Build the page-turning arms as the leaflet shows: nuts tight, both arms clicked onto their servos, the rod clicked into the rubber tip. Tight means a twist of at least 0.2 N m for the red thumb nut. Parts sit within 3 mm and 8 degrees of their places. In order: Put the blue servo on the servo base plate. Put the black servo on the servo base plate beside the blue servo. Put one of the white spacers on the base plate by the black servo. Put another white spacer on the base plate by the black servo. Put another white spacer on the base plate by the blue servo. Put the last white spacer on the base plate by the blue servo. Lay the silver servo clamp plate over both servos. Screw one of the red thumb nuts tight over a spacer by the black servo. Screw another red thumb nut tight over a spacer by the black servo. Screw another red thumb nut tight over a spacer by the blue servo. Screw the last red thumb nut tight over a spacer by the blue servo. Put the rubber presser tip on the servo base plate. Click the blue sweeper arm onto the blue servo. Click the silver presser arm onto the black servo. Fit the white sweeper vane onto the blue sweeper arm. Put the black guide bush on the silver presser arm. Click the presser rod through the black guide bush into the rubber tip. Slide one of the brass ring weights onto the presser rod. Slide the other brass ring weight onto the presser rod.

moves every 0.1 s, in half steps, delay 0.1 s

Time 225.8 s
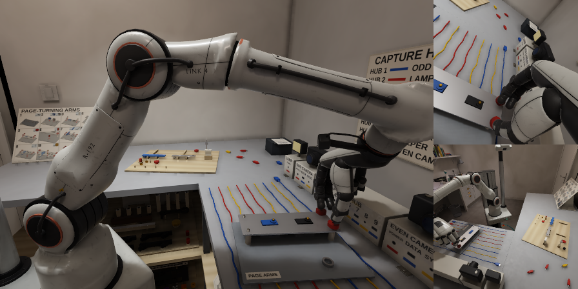C515 R570572364501600500504500600033t521539677i534594678m509593678r486557593l470556584e472492341

R500500487499464502500
R499506488499466502500
R498520490499472502500
R498524495499480502500
R499514497
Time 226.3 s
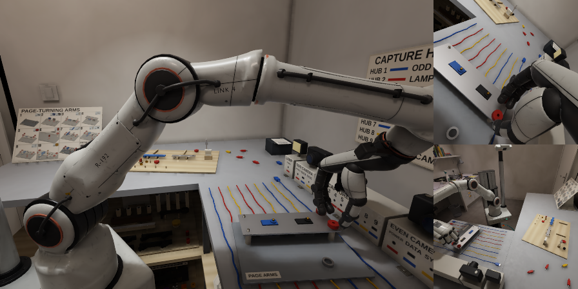C515 R571574360501600500472500596033t521539677i534594678m509593678r486557593l470556584e482501340

R497502501
hold
hold
R496508498t500505500i500496500m500496500
R497516496t501508498i499496499m499497499r500500499l500500499
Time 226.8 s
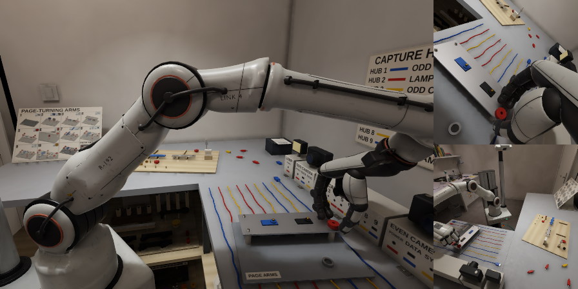C515 R571576360500600500469500595033t521539677i534594678m509593678r486557593l470556584e484502340

R496512498t500503500i500497500m500499500r500500501l500499500
R497502501t500505498i500497499m500498499r500501500l501500500
R498502499t501514496i499493498m500493498r500501497l501501497
Rt502521493i498489497m499490496r500500496l501501496
Rt502521493i499491497m499491496r500500496
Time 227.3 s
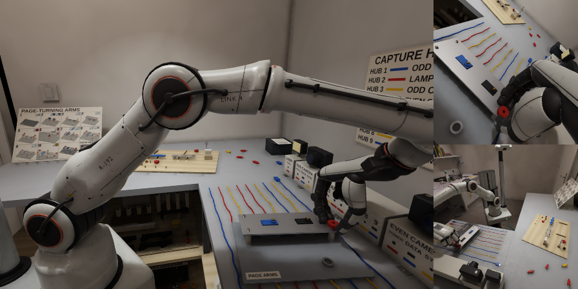C515 R571578359500600500469500595019t522548675i533587677m509588677r486557592l470556583e484503340

Rt502525491i499489496m499488495r500500496l501501497
Rr500500496l501501497
Rt502525491i498489497m500488496r500501496l500501497
Rr500501496l500500497
Rt502526491i498489497m500487495r499501496l500501497
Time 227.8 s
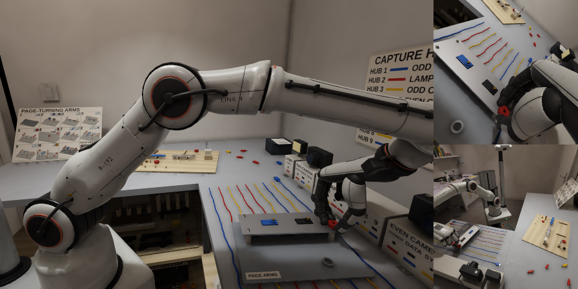C515 R571578359500600500469500595015t522550675i534585676m508587676r486557586l470557578e484503340

hold
R497500501500504500500t502526490i498489496r499501497l500501497
R497500501500534500500
R497500501498566499500r500502498l500501498
R497500501499556497500
